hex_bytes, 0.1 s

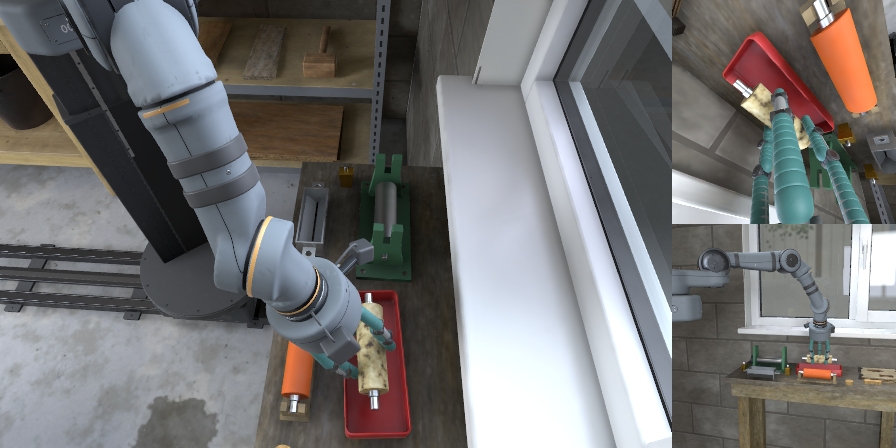R 26 626 218, 38 93 1, -93 38 -1, 59. Camera 702, -2 82 58, 100 2 0

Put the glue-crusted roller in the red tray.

80180781D7F38097F79AE
